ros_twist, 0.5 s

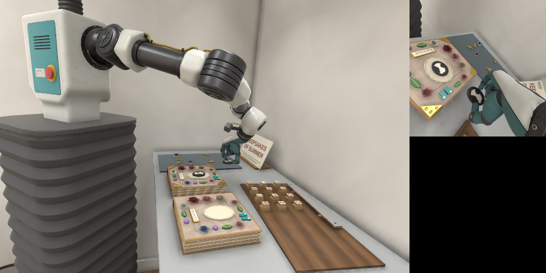R 357 -432 95, 0 0 -100, 54 84 0, 22, tips 17 22 107, 17 71 108, 7 45 62, -10 42 56, -22 42 51. Base. Camera -453 -717 398, 87 44 -23, 46 -89 5

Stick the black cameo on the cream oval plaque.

twist: {linear: {x: -0.021, y: -0.003, z: 0.007}, angular: {x: 0.00, y: -0.02, z: 0.00}}
gripper: {position: 0.006}
thumb: {thumb_x: 0.000, thumb_y: 0.000, thumb_z: 0.000}
index: {index_x: 0.000, index_y: 0.000, index_z: 0.000}
middle: {middle_x: 0.000, middle_y: 0.000, middle_z: 0.000}
ring: {ring_x: 0.000, ring_y: 0.000, ring_z: 0.000}
little: {little_x: 0.000, little_y: 0.000, little_z: 0.000}
cmd_vel: {linear: {x: -0.216, y: 0.002}, angular: {z: -0.398}}
